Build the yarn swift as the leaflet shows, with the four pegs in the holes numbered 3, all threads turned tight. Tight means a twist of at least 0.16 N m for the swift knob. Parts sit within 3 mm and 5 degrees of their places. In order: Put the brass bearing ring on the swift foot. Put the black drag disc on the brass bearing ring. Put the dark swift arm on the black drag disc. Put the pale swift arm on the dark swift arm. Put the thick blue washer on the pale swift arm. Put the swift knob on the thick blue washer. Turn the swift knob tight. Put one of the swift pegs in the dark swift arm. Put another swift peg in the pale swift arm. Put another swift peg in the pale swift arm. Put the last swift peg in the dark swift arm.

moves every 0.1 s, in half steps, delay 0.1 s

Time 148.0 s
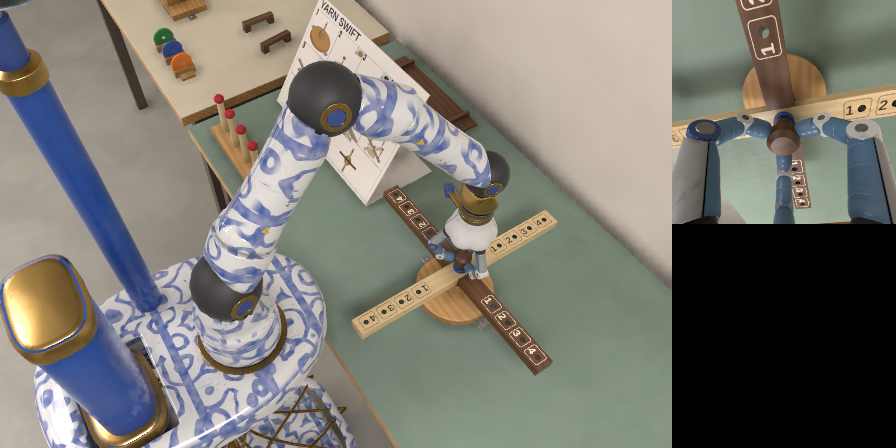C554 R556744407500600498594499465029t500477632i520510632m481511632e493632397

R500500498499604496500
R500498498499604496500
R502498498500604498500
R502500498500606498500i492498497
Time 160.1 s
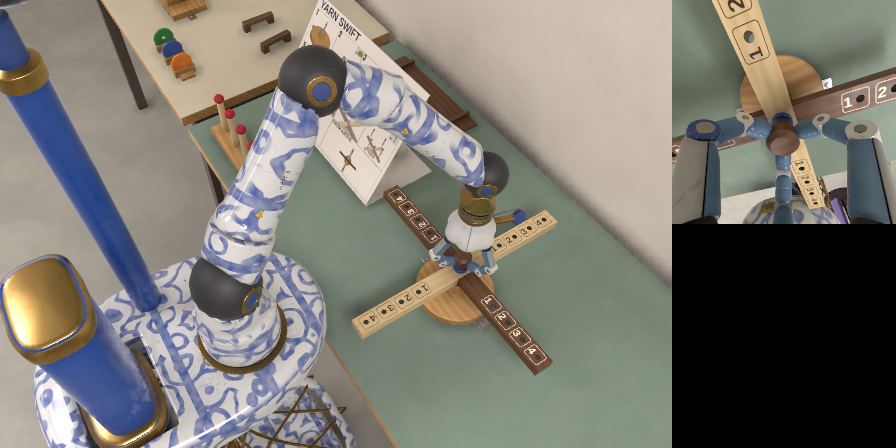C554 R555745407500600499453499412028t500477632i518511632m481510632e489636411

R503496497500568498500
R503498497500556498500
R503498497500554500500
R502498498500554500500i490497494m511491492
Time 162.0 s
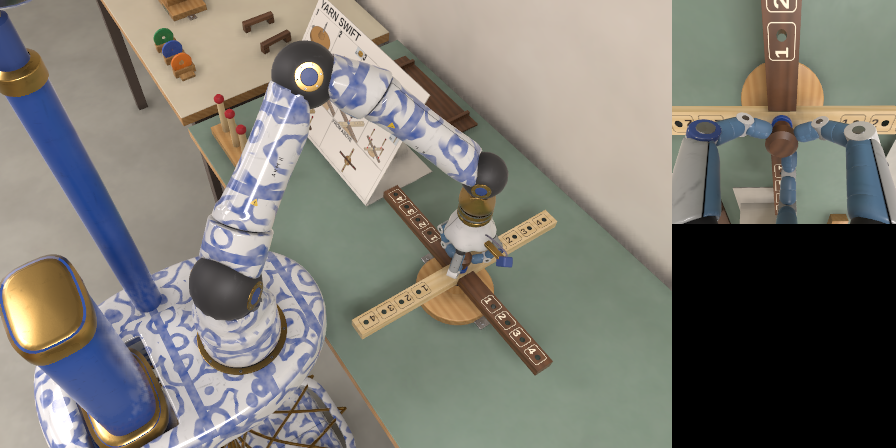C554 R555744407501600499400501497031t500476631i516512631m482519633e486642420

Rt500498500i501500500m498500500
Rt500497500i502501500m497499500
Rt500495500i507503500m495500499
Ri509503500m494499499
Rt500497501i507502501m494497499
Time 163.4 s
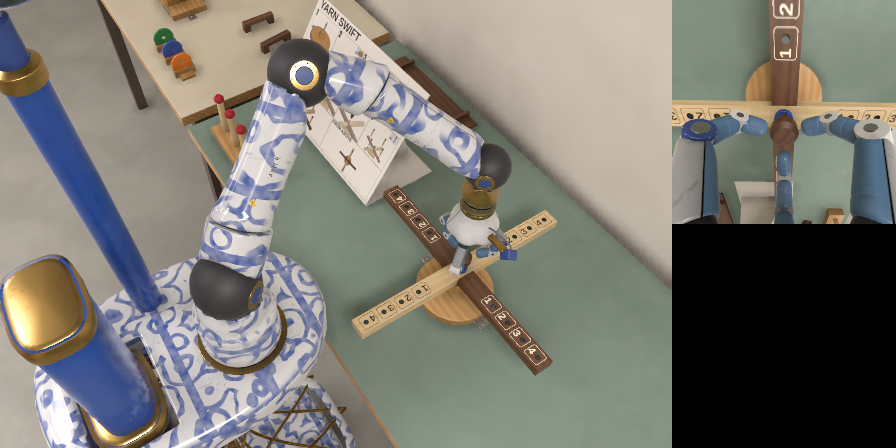C554 R555739407501600499400501494040t500472632i524514632m476514632e484640418

R461472529500468500500t500503499i496498499m504498499
R454482533500464500500t500498501i502501502m498501502
R452490535500464502500
R452494535498464502500
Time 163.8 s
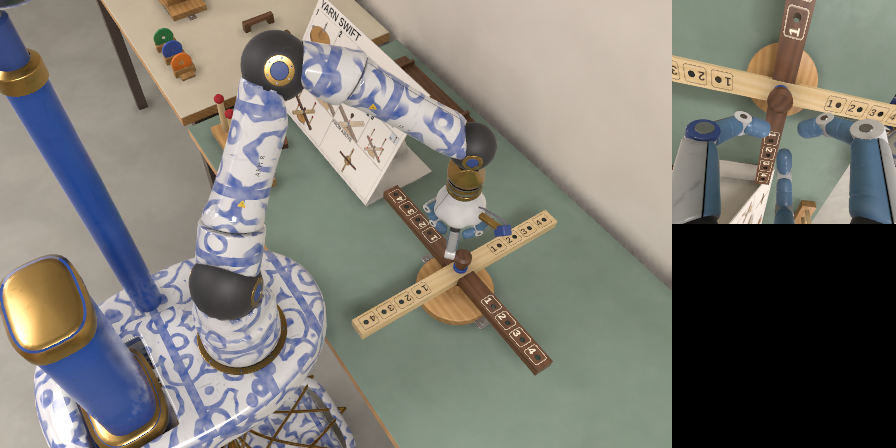C554 R547732413502600499405501469034t500475632i521512632m478513632e473632414

R452494535498464500500
R451496537500464502500
R451498537500464502500
R452498535500464502500
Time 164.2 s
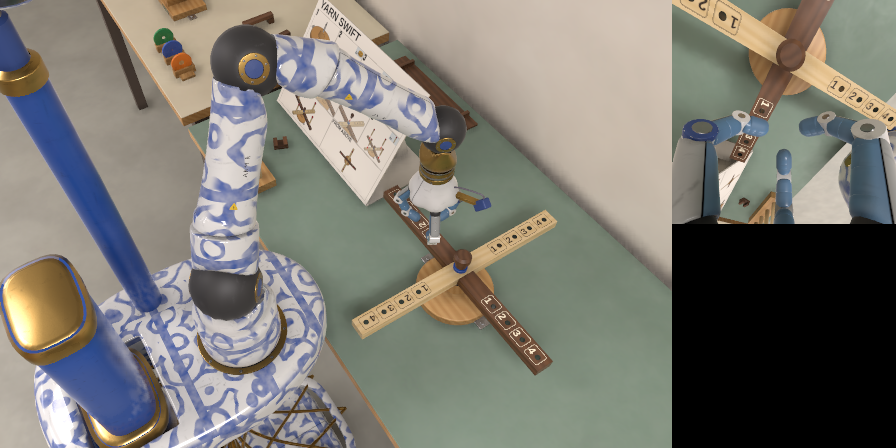C554 R537731420502600499416501447038t500473632i523513633m477513632e467629411

R452496535500464502500
R450498535500464502500
R451498537500464500500
R450498535500464500500
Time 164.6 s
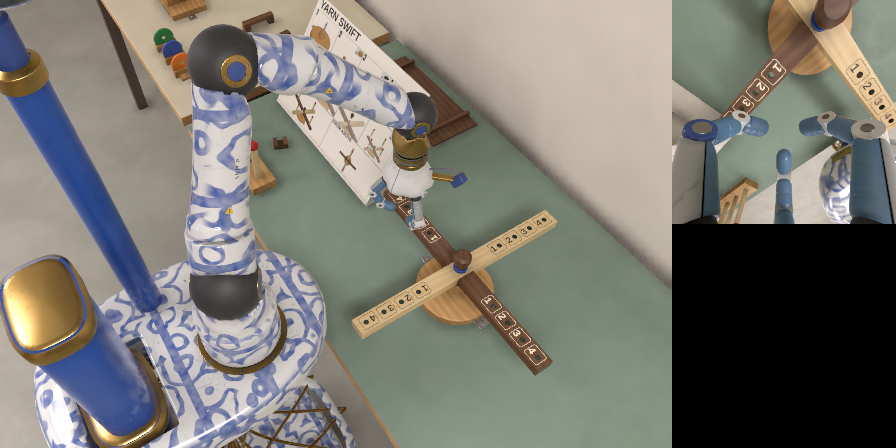C554 R526731428501600500434500425038t500473632i523513633m477513632e460625406

R452498535500464502500
R452498535500464502500
R453498537500464502500
R451498537500464502500
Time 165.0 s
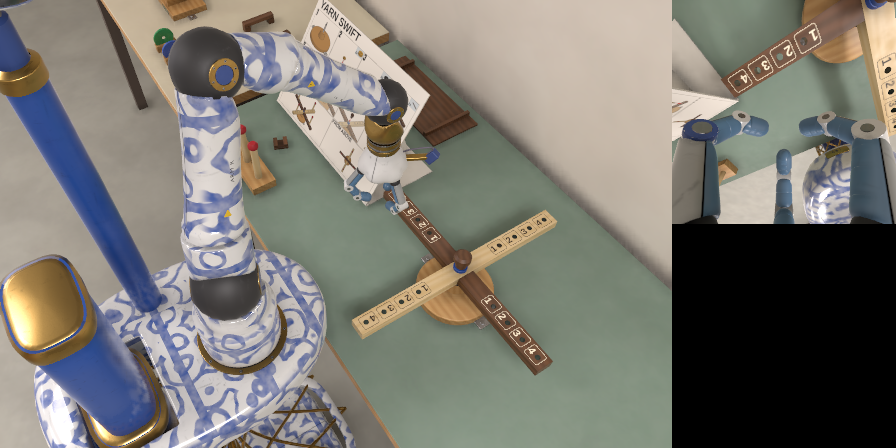C554 R515730435502600500457500410038t500473632i523513633m477513632e456623402

R452498535500464502500
R452498535500464502500
R452498535500464500500
R451498537500464500500
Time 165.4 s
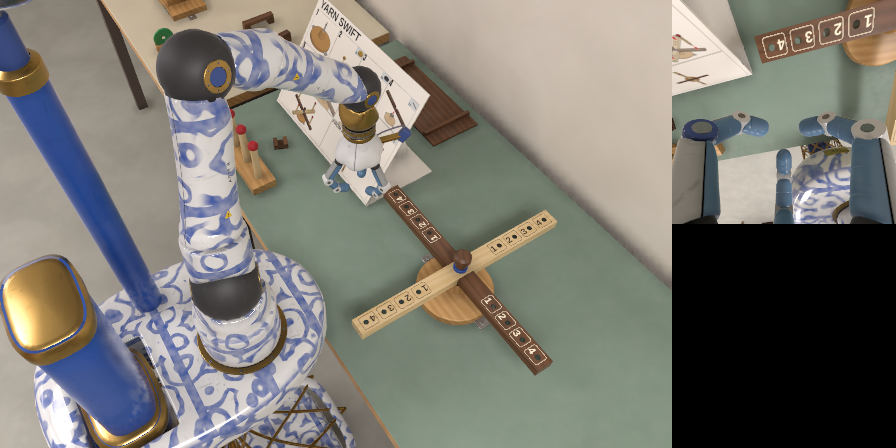C554 R504730443501600500484500401038t500473632i523513633m477513632e453622399

R450498535500464502500
R452498535500464502500
R452498535500464502500
R452500535500464502500
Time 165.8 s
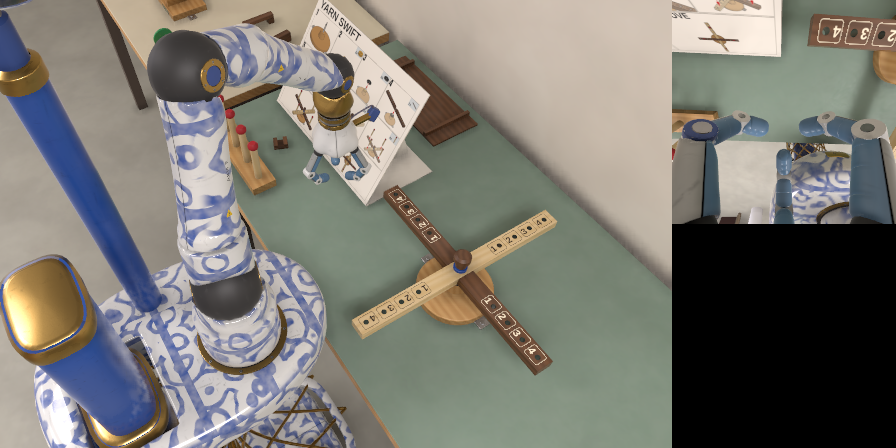C554 R493730451501600500512500401038t500473632i523513633m477513632e451622399

R453500537500464502500
R451498537500464502500
R450498535502464500500
R452498535502464500500
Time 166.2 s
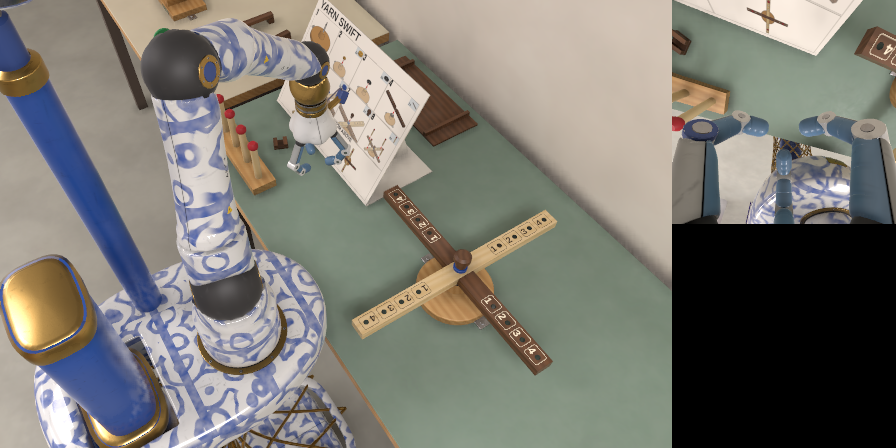C554 R482729459500600500539500408038t500473632i523513633m477513632e448622400

R452498535500464502500
R452498535500464502500
R452500535500464502500
R452498535500466502500e482510518
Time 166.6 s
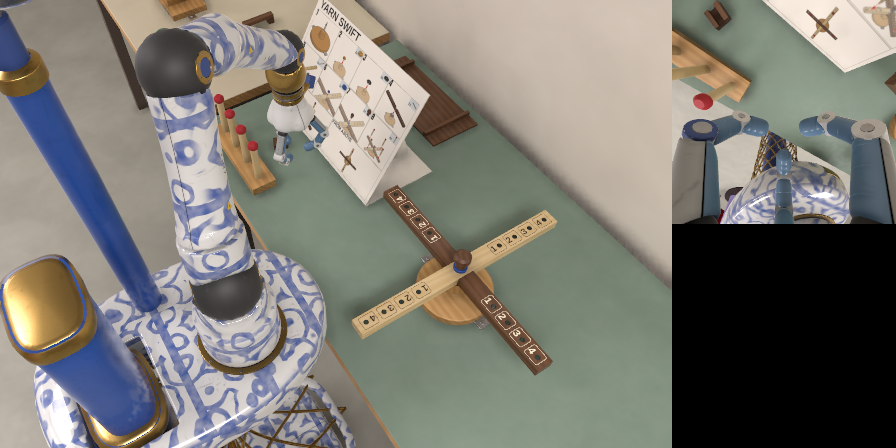C554 R471729467501600500563500423038t500473632i523513633m477513632e446624403

R453500537500466500500
R451500537500464500500
R452502535500464502500
R452504535500464502500
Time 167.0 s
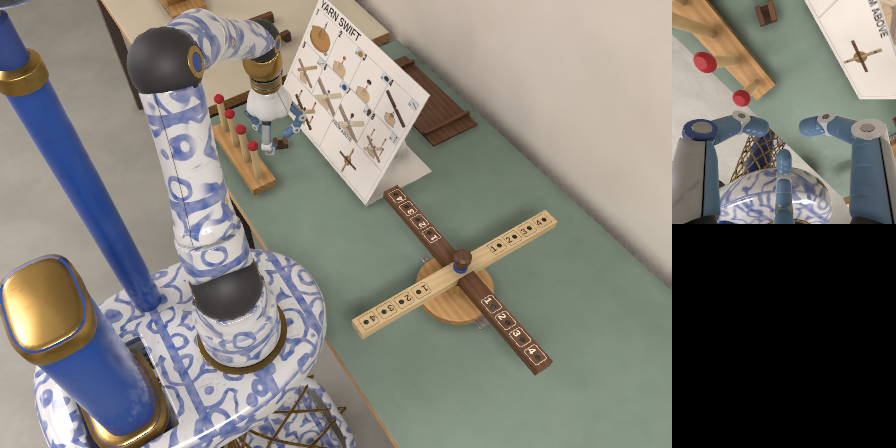C554 R458729475500600500584499445038t500473632i523513633m477513632e441627408

R454506535500464502500
R463510527500470502500
R475514518502478500500
R488510509502486500500
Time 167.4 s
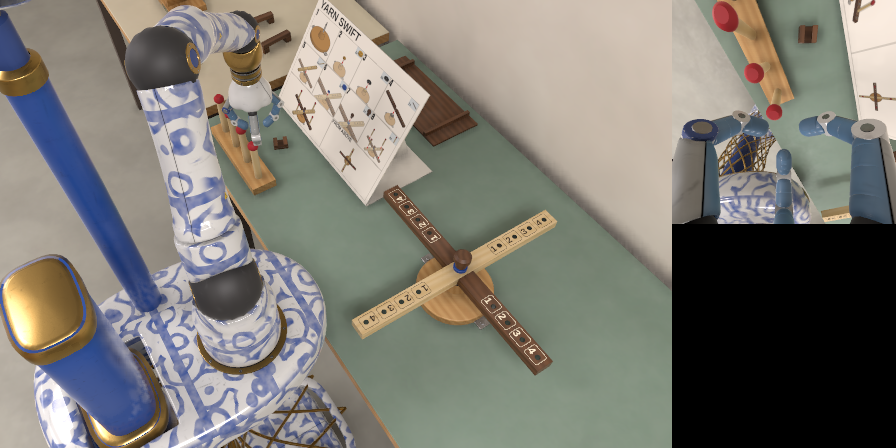C554 R449731482500600499595500468038t500473632i523513633m477513632e439630412

R495504503
hold
hold
hold
R499510496t500501500i499500500m501500500
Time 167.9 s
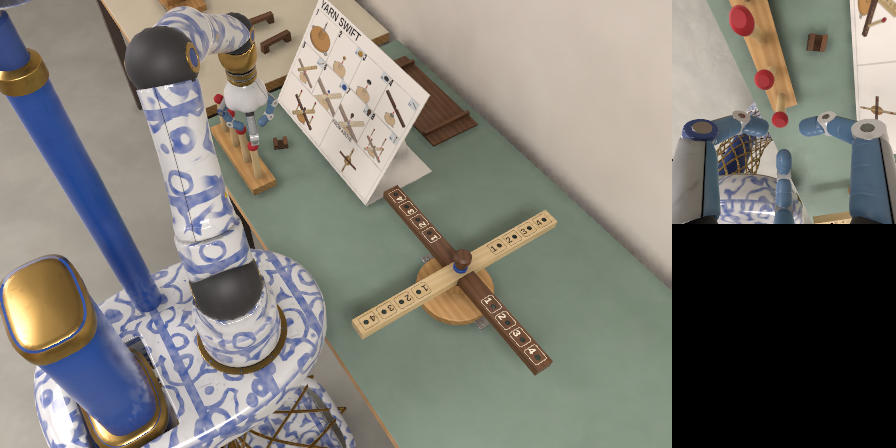C554 R448732483500600500596500472038t500473632i523513633m477513632e439630413

R495524495
R492542493
R494554493
R497554497
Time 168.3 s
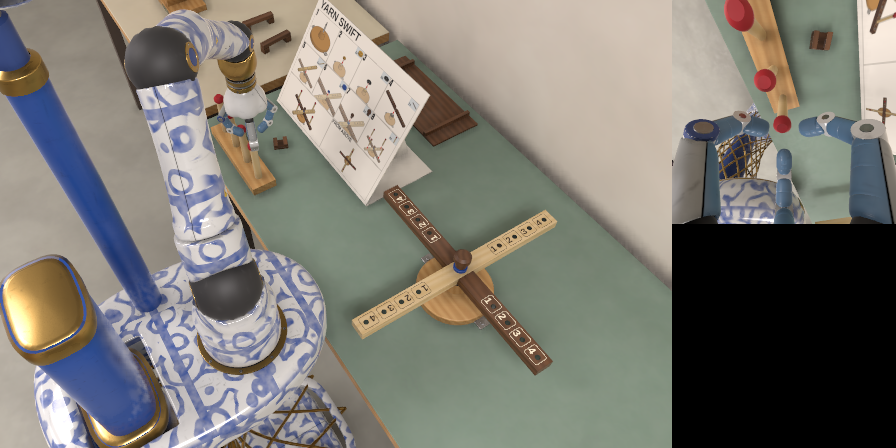C554 R447737482500600500596500472037t500474632i522513633m477513632e438631414

R500546498
R500534498
R500522500
R500510500
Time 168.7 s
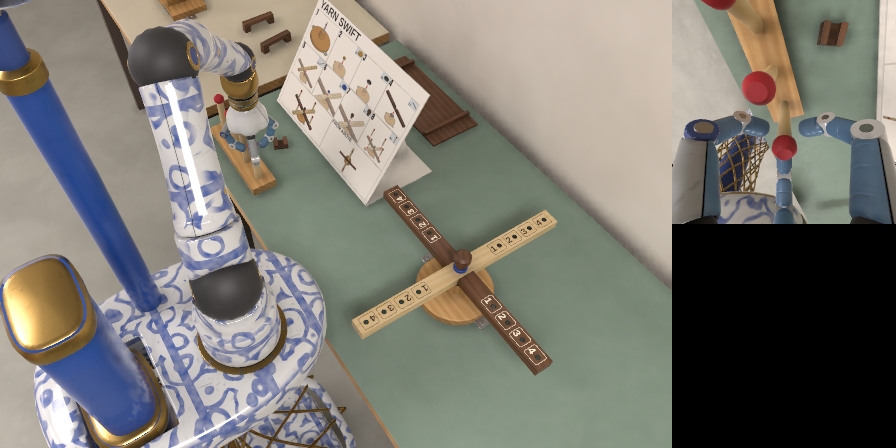C554 R447748481500600500596500472036t500474632i522513633m477513632e437635419

hold
hold
Rt500502500i498498500m502498500
Rt500504500i496497500m504497500
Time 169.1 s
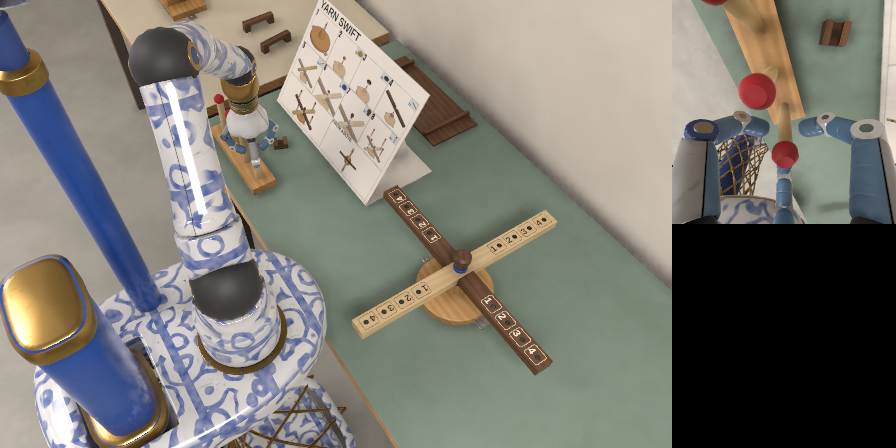C554 R447749481500600500596500472036t500474632i522513633m477513632e437635420

Rt500504500
Rt500504500i496498500m504498500
Rt500503500i496498500m504498500
Rt500503500i496498500m504498500
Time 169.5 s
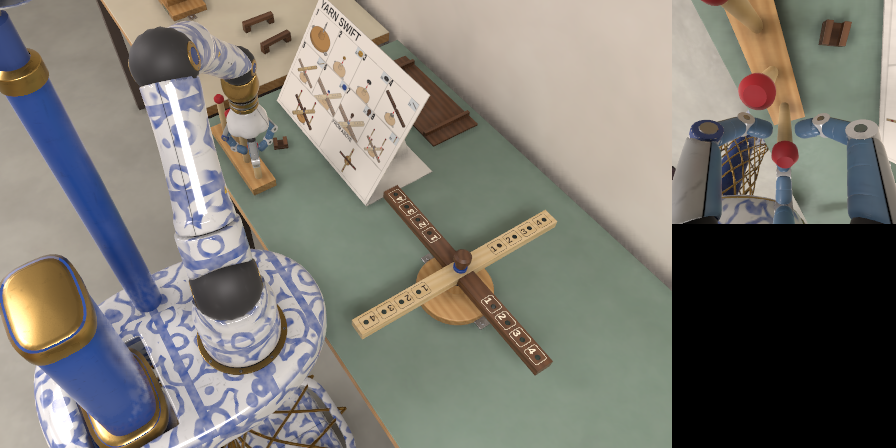C554 R447749481500600500596500472026t500479632i518510633m482511632e437635419

Rt500503500i496498500m504498500
Rt500504500i496498500m504498500
Rt500504500i496497500m504498500
Rt500504500i496497500m504497500
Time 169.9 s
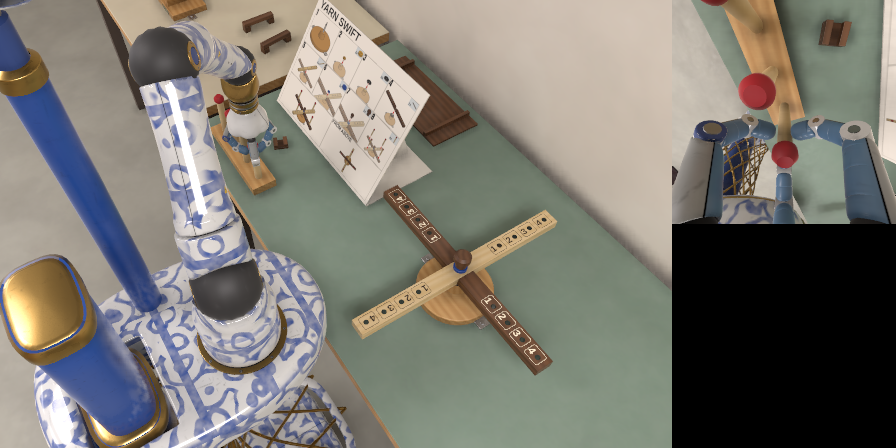C554 R447749481500600500596500472017t500483633i514508633m486508632e437635419

Rt500504500i496497500m504497500
Rt500500499i498499499m501499499
Rt500502498i496498497m504498497
Rt500504496i493497494m506497494
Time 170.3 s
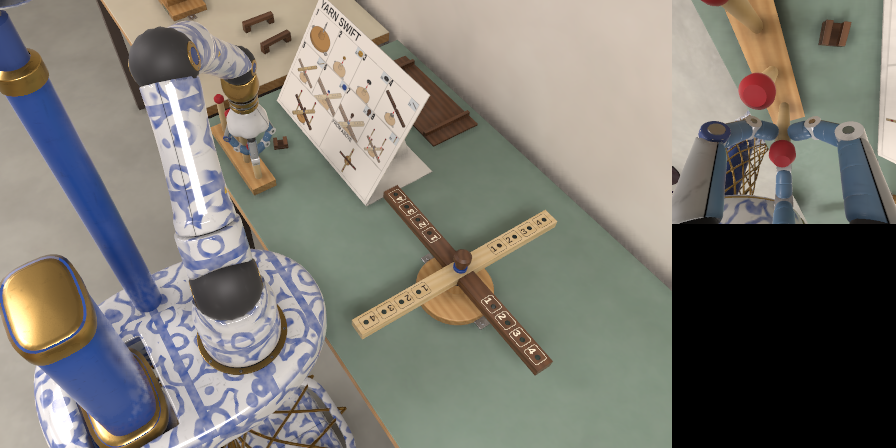C554 R447749481500600500596500472013t500484633i512507633m488507633e437635419

Rm507496495
Ri494497495
hold
Ri494497496
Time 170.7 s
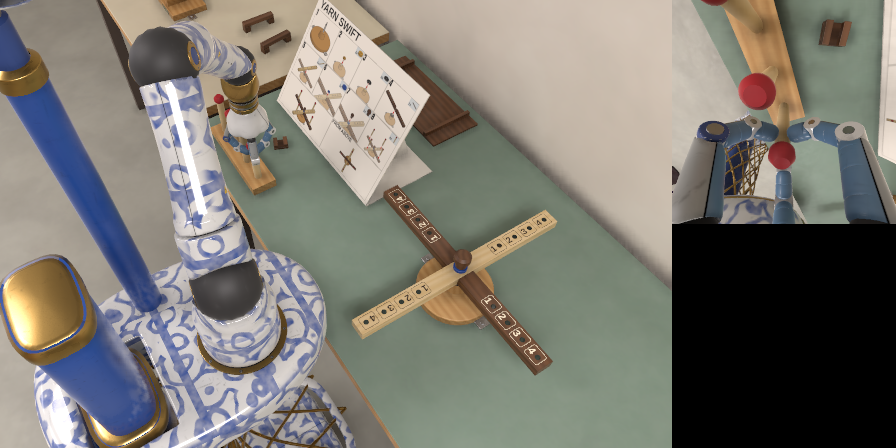C554 R447749481500600500596500472012t500485632i511506632m488507632e437635419

hold
R500498500
R500486500
R500470500
R502456498500502500500
R507446494
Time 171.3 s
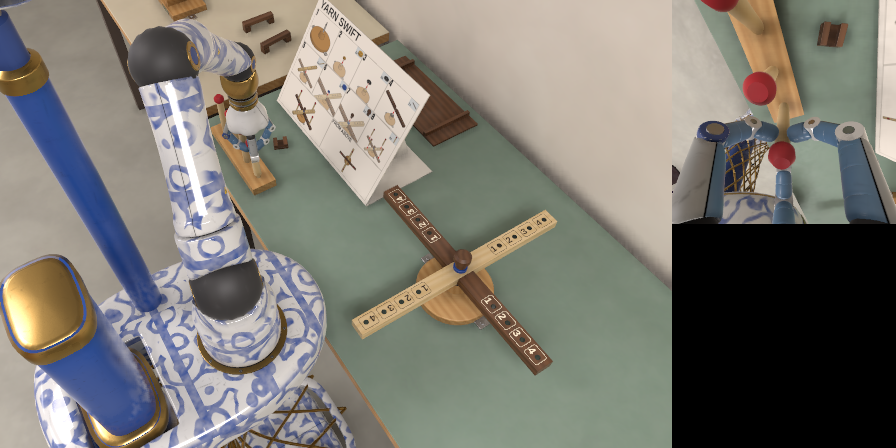C554 R447745481500600500596500472012t500485631i511506632m488507632e438633416

R526442478500502500500
R550444456500504500500
R565456441498506500500
R574470435498506500500
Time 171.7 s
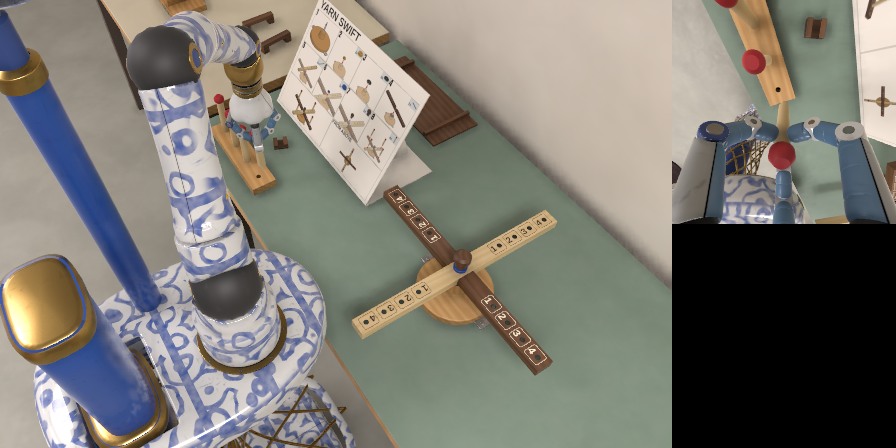C554 R453734476500600501595500470012t500485631i511506632m488507632e441627409

R577482432498504500500
R579488429498504500500
R579490429498506498500
R579492431498506498500
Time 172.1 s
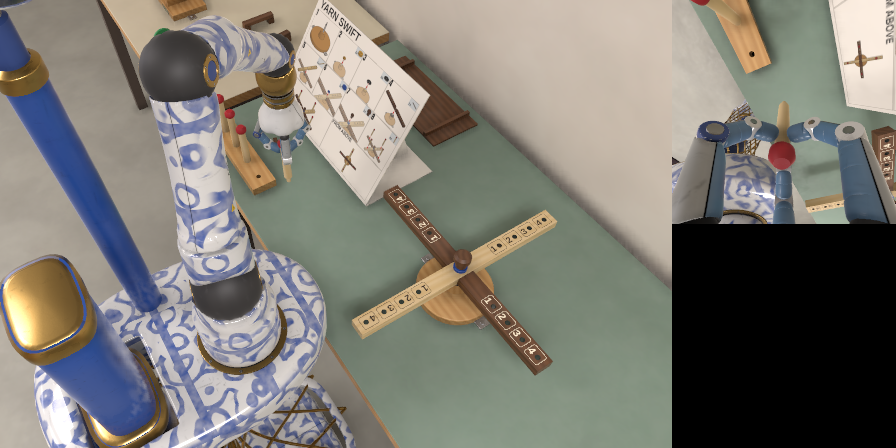C554 R472729460499600501594501465012t500485631i511506632m488507632e451620395

R579492431498504498500
R579492431500504500500
R579492429500506500500
R577492430498506498500
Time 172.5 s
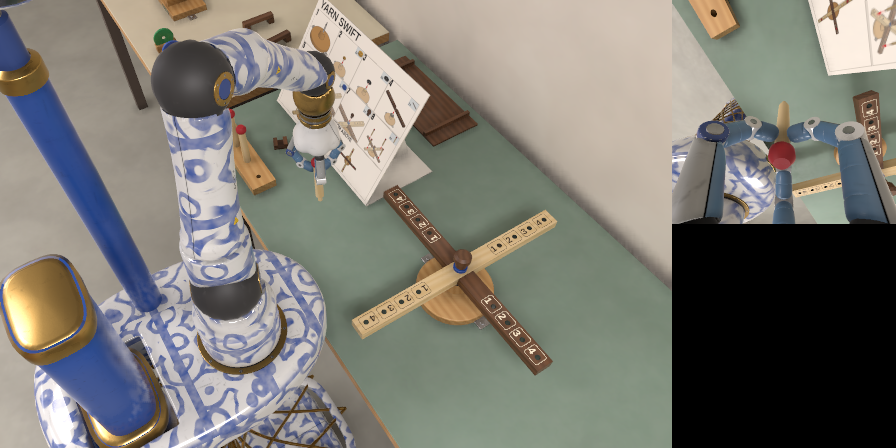C554 R488727447499600501593501463012t500485631i511506632m488507632e455618389

R577492432498504498500
R579492431498504498500
R579492431498506498500
R579492431500506498500
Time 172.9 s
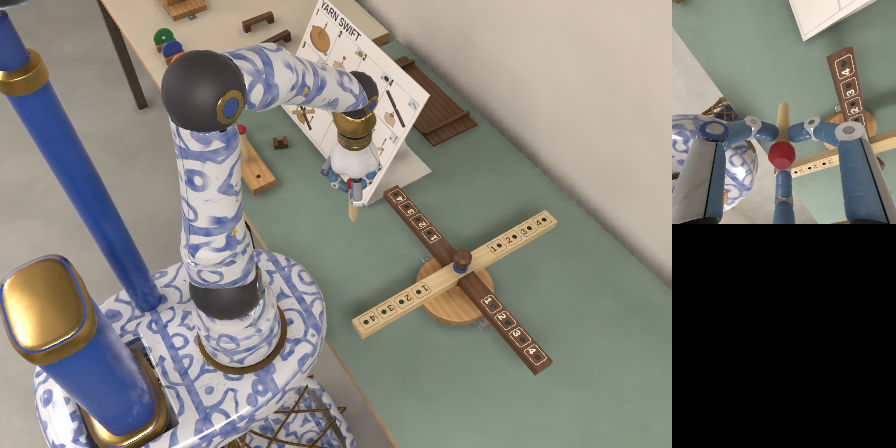C554 R505725432499600500591501459012t500485631i511506632m488507632e459617383

R579492431500504498500e513504512
R579492431498504498500
R580492433498506498500
R581492431
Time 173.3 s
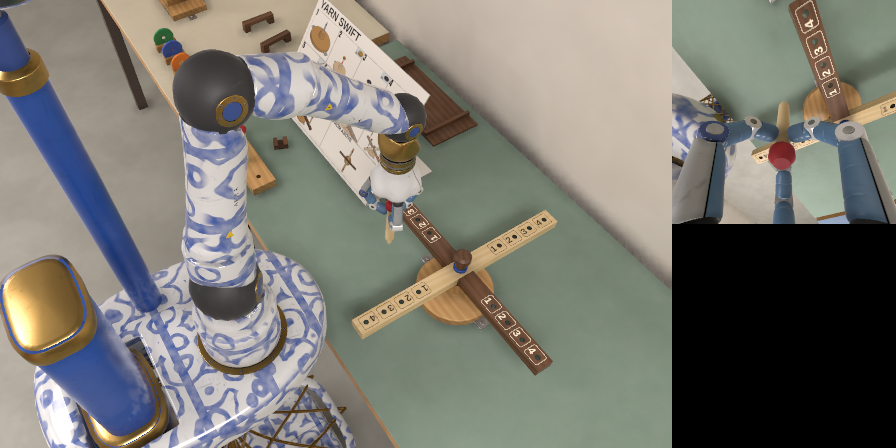C554 R523724417499600501590501456012t500485631i511506632m488507632e463618385

R579492429500504498500i495496497
R577492432500506498500
R579492431498506498500
R579492431498506500500
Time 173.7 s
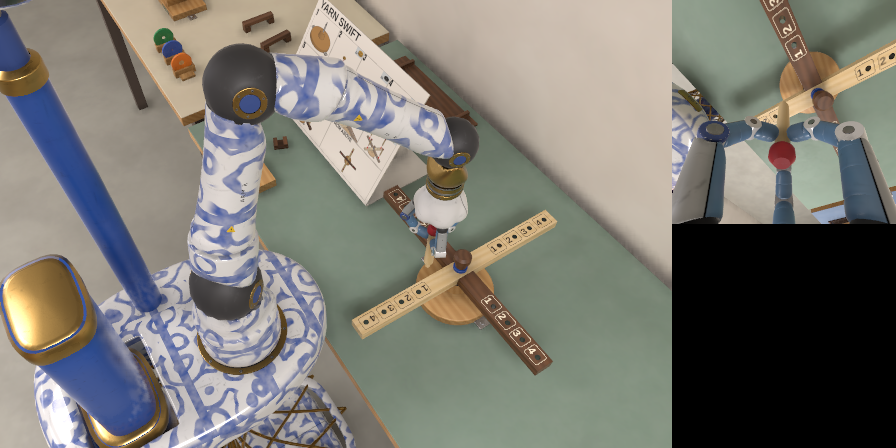C554 R541722403500600501588501452012t500485631i511506632m488507632e471621390

R579492431
R579492431500504498500
R577494430500506498500e567534508
R577496430500506498500
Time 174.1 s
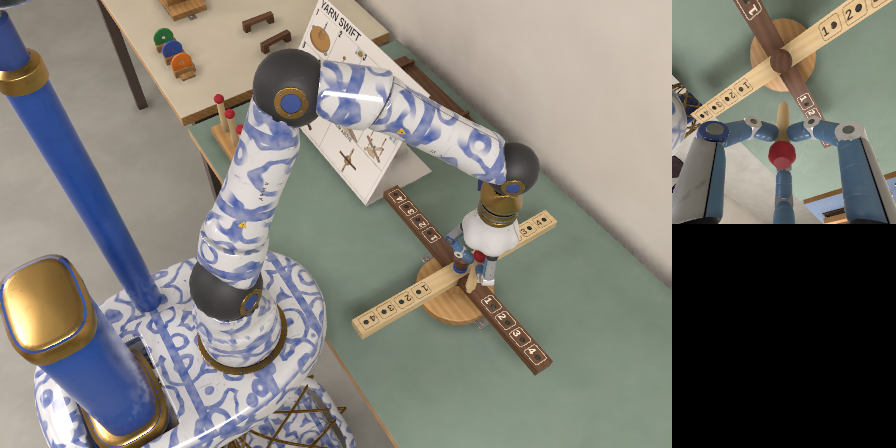C554 R561720386499600500586501448012t500485632i511506632m489507632e489629395

R576498434500504498500
R569502440500504498500
R548508457500504498500
R527512476
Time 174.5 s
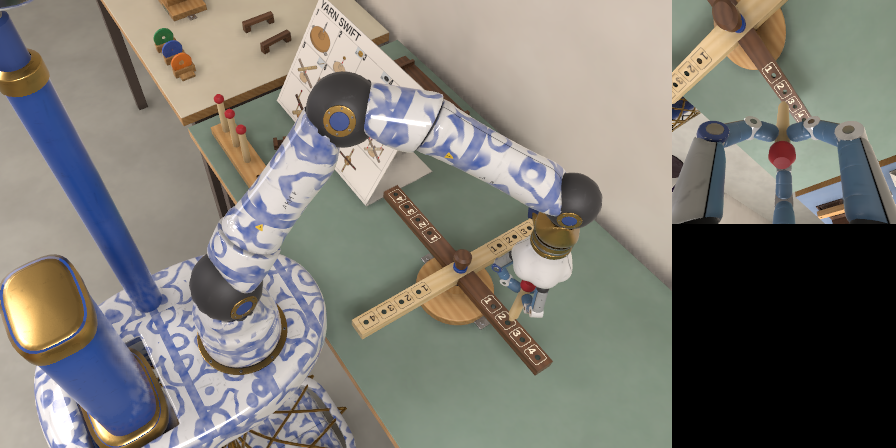C554 R577720372499600500584501446012t500485632i512506632m489507632e503637392

R512508491
hold
R500500500
R500500500500500498500
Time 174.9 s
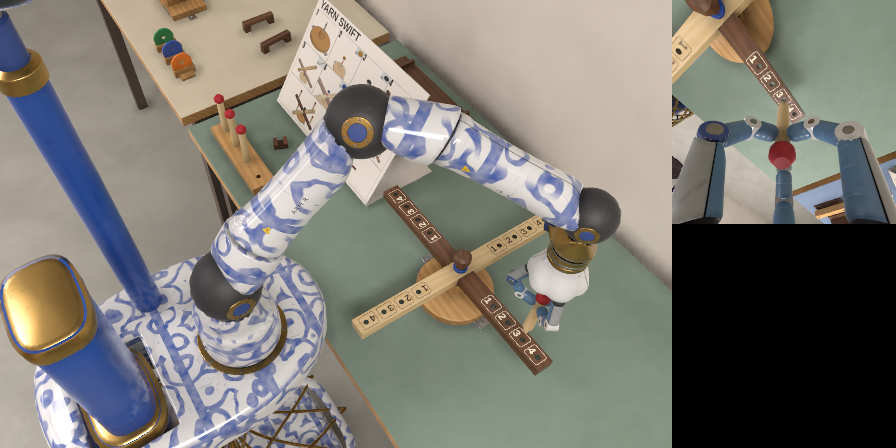C554 R580721370499600500584501445012t500485632i512506632m489507632e505638392

hold
hold
Ri494497496
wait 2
R499514496
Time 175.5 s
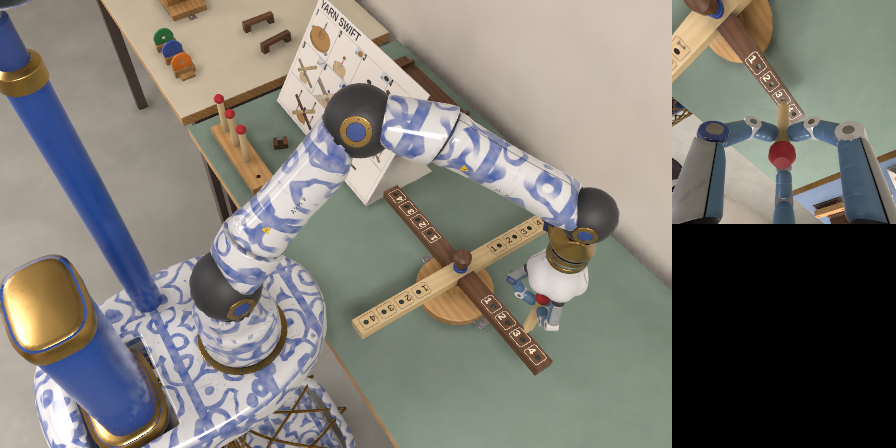C554 R580721370500600500584500445012t500485632i511506632m489507632e505638392

R501528494500500502500
R501528494
R499524496
R498520498
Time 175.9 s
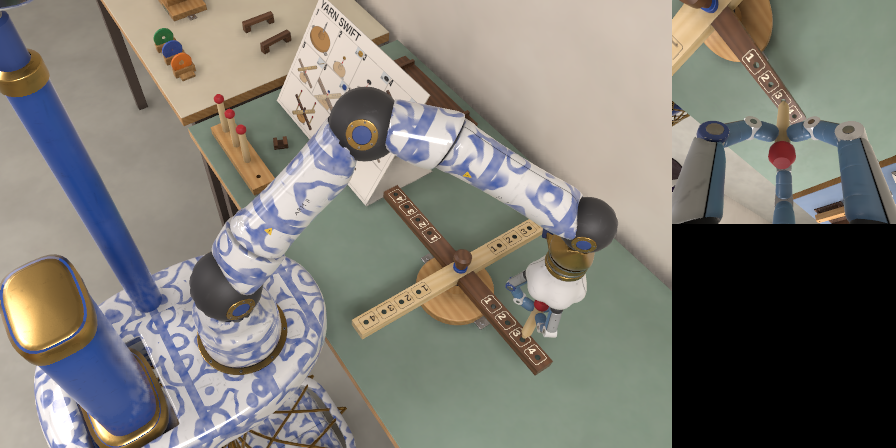C554 R580726369499600500584501445012t500485632i511506632m489507632e507640392

R500516500
R500514500
R500514500
R500514500
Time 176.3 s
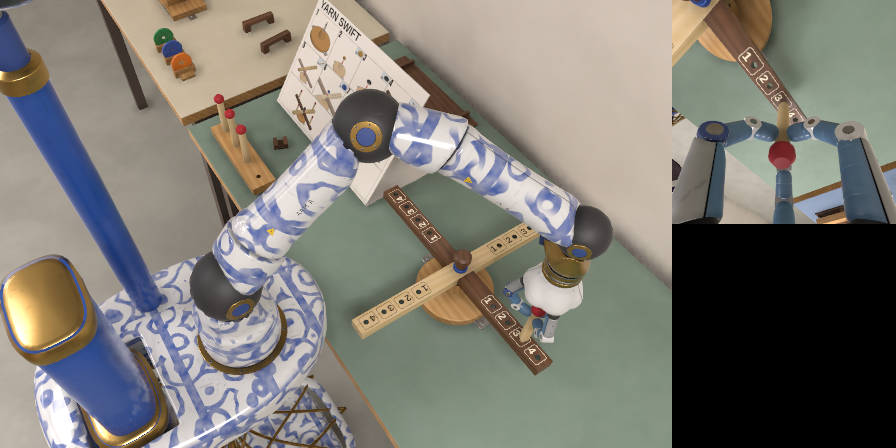C554 R580730369499600500584501445012t500485632i511506632m489507632e508641392

R500514500
hold
hold
hold
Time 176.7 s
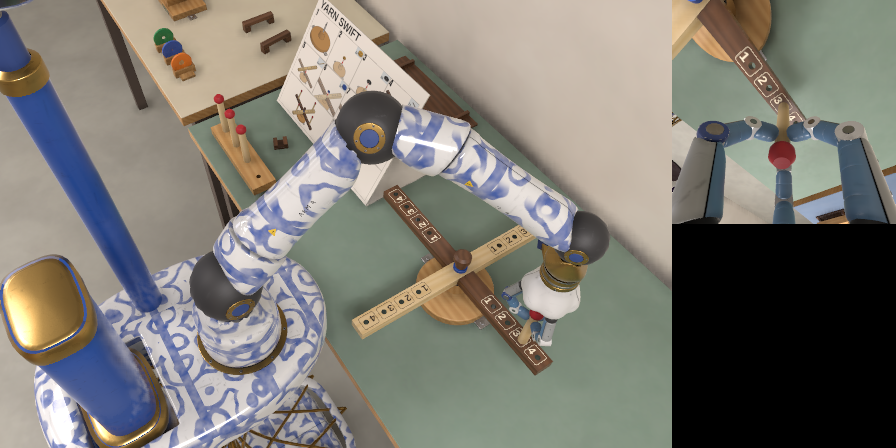C554 R580733369499600500584501445012t500485632i511506632m489507632e509641392

R500500500t500502499i497499498m503498498
Rt500500499i499500500m501500500
Rt500499500i501500500m499500500
Rt500498500i501501500m499501500
Rt500498500i502501500m498501500
Rt500497500i503502500m497502500
Rt500492500i509505500m491505500
Ri508505500
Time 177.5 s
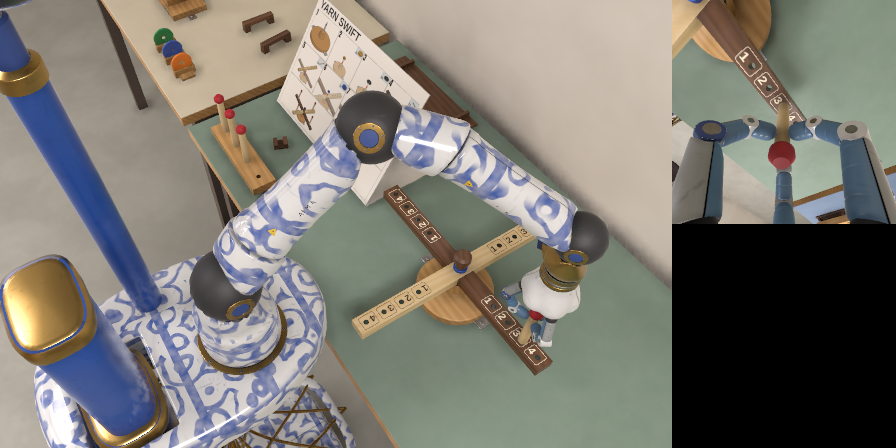C554 R580733369499600500584501445019t500481632i514507632m486508632e509641392

hold
Ri503503500
Rt500500501
Rt500500501
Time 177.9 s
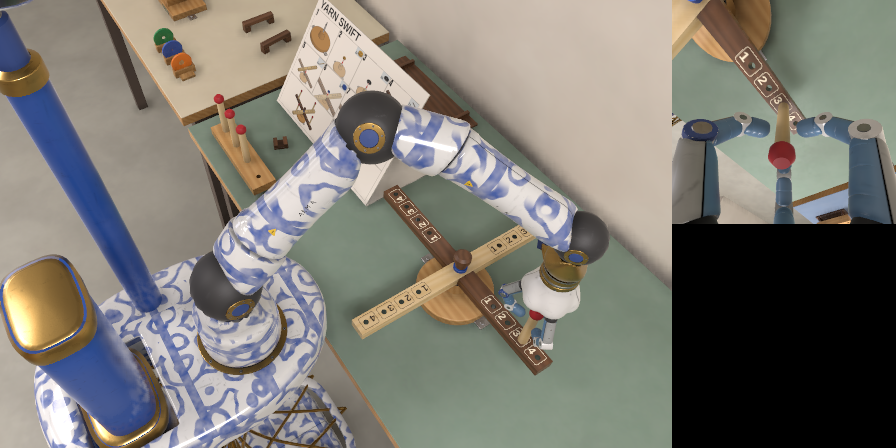C554 R580733369499600500584501445035t500475632i522513632m478513632e509641392

hold
hold
R500484500
R500468500
R498454500
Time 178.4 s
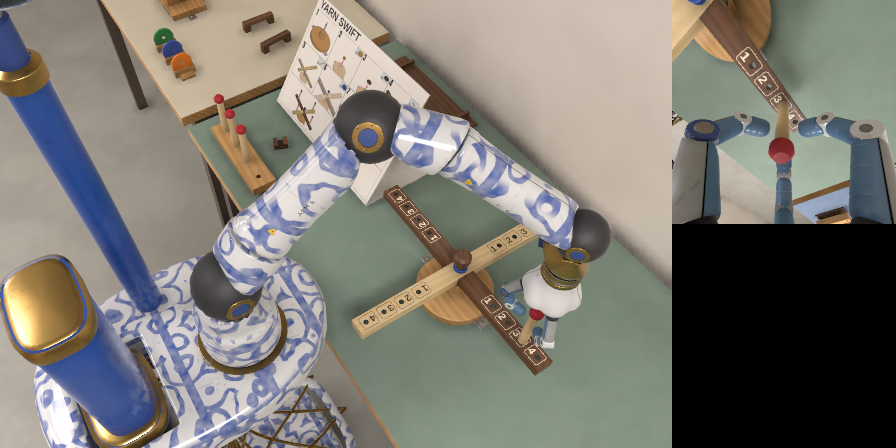C554 R580729369499600500584501445035t500475633i522513632m478513632e507640392

R497446503t500498500i502501500m498501500
R478444521500498502500e467476509
R454450543500496502500
R436470561500496500500
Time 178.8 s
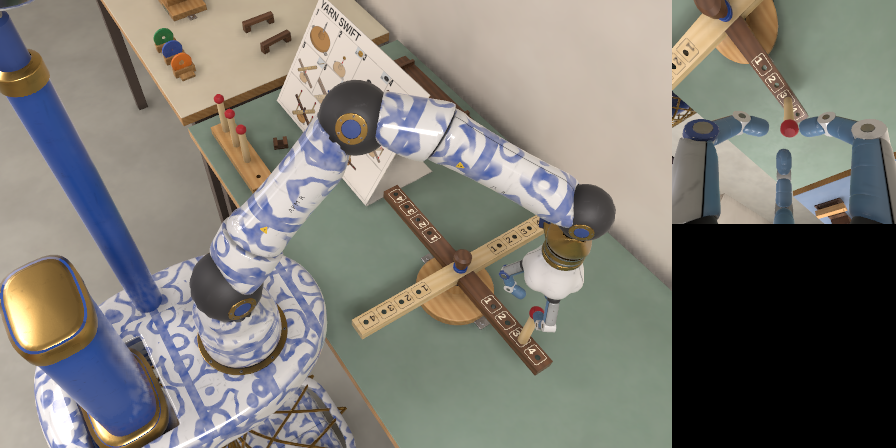C554 R576719372499600500584501446038t500473633i523514632m477513632e503637392

R425490570500494500500
R422502574500494502500
R420506575500494502500
R420506573500494502500
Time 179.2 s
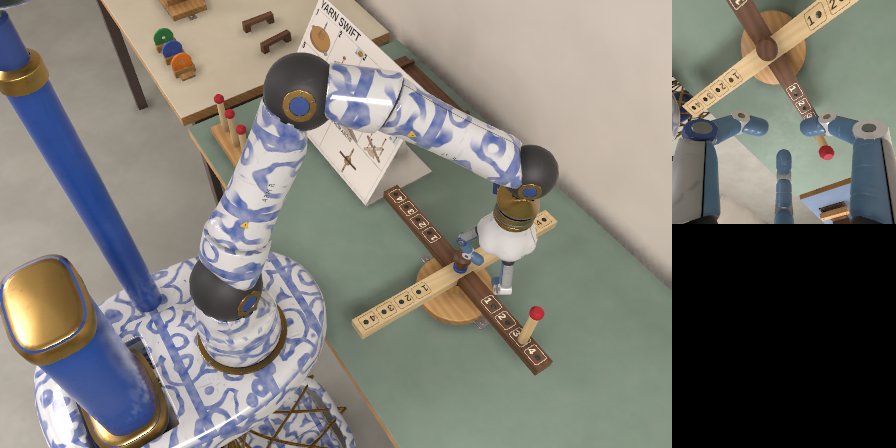C554 R557717389500600500587500450039t500473633i524514632m476514632e482625394

R420506573500494502500
R422508572498494502500
R422508572498494502500
R422506574500496502500
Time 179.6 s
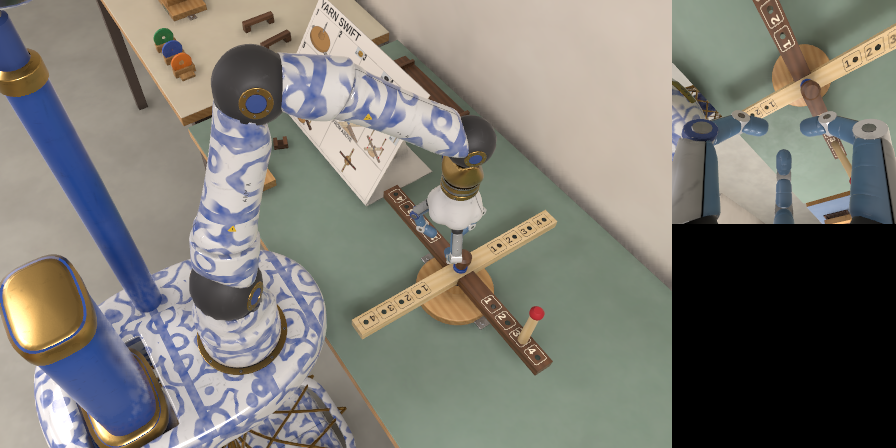C554 R539719405500600499589500454039t500473633i524514632m476514632e469620389

R422506572502496502500
R422508572502494500500
R422508572500494502500
R422506572500494502500
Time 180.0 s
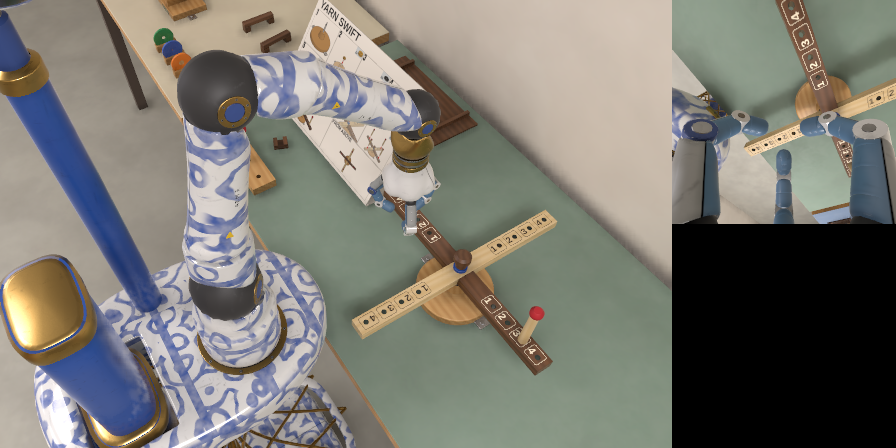C554 R524720419500600500590500457039t500473633i524514632m476514632e463618384

R424506572500494502500
R424508572500494502500
R424508572502494502500
R422508572502494502500
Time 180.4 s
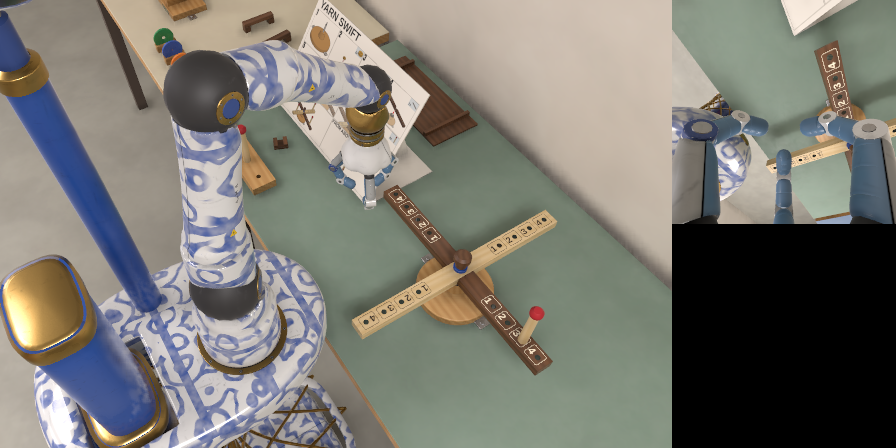C554 R506722434500600499592500461039t500473633i524514632m476514632e460618384

R422508572500494502500e478506529
R422508574500494500500e475508536
R424508574e475508536
R424508572502496502500e476510538
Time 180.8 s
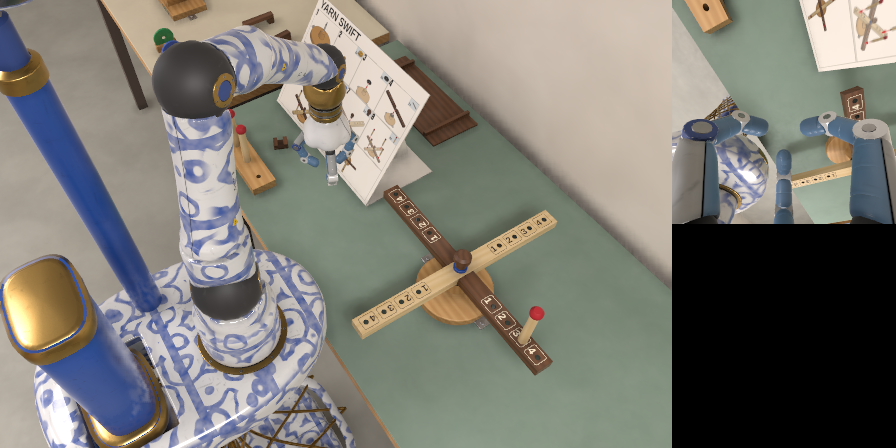C554 R488724450501600499594499465039t500473633i524514632m476514632e455619390

R424508572502494502500e474514540
R424508572502494502500e473516543
R424508572502494502500
R424508574502494502500
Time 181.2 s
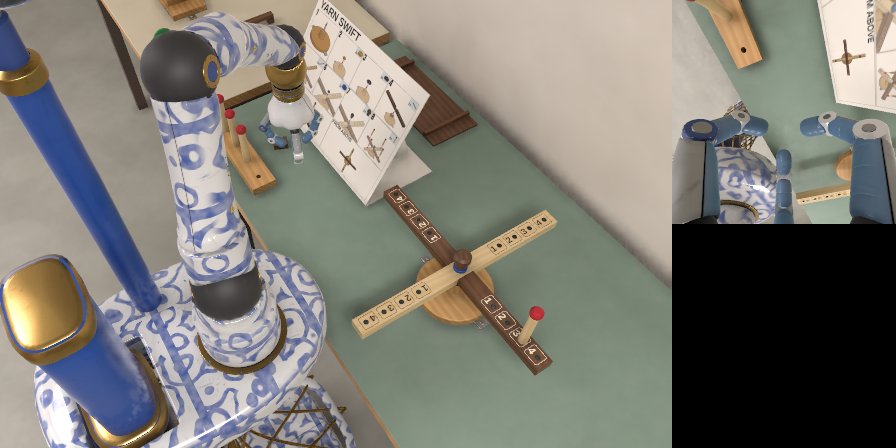C554 R470726466500600499595500469039t500473633i524514632m476514632e449622399

R424508574500494500500
R424508574500494500500
R424510572502494502500
R427514569502494502500
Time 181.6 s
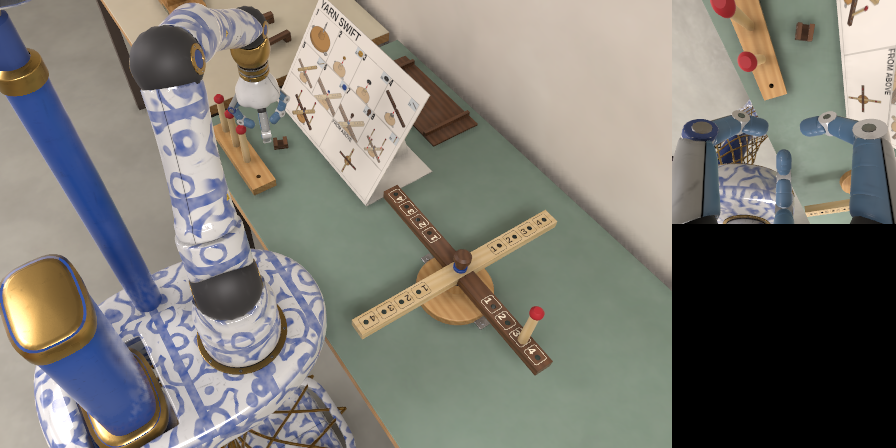C554 R453727482501600499596499473039t500473633i524514632m476514632e441628410

R434516564
R453520547502496502500
R473520528
R490510512
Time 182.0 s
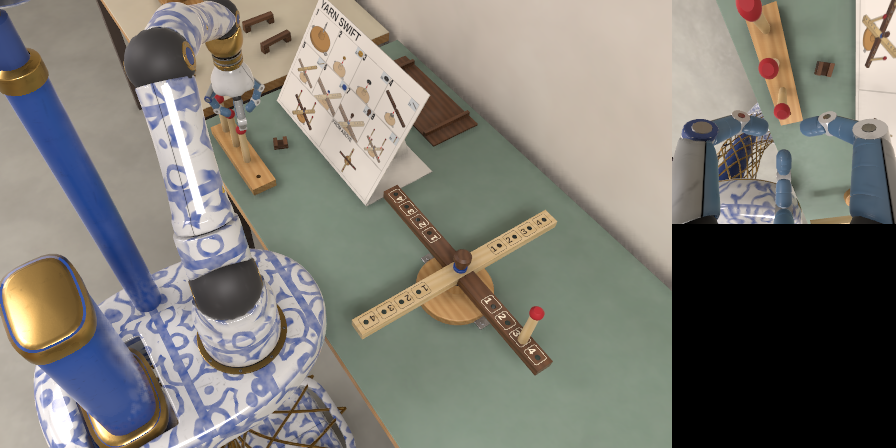C554 R439732494500600499597500477039t500473633i524514632m476514632e435636420

hold
R502500500
hold
hold
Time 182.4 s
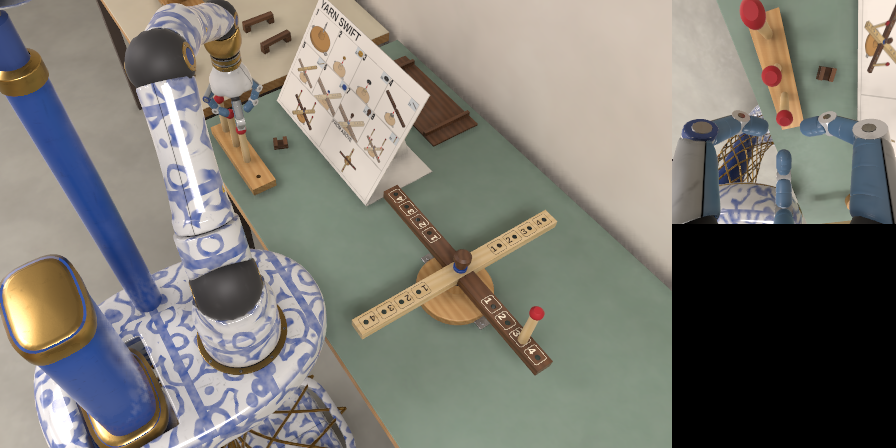C554 R439732494500600500597500477039t500473633i524514632m476514632e435637421

hold
R502518498t500501500i499499500m501499500
R502540498
R502558500
R500566498
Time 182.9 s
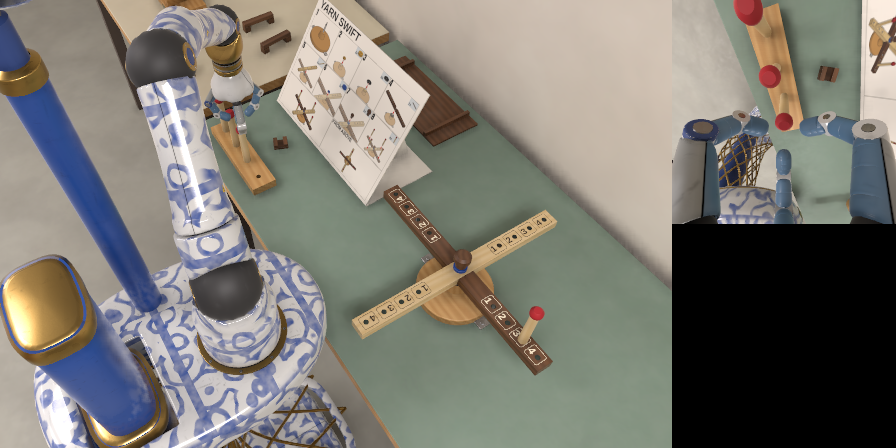C554 R439737494500600500597500477038t500473633i523513632m477513632e435638422

R500554498e488522519
R500536498e490516510
R500516498
hold
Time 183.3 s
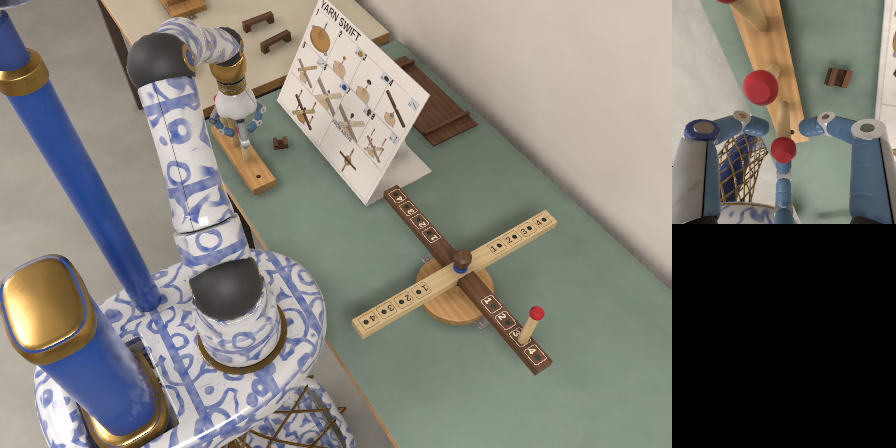C554 R439748494500600500597500477037t500474633i523513632m477513632e433643426

hold
Rt500502500i498499500m502499500
Rt500505500i496498500m504498500
hold
R500500500t500504500i496498500m504498500
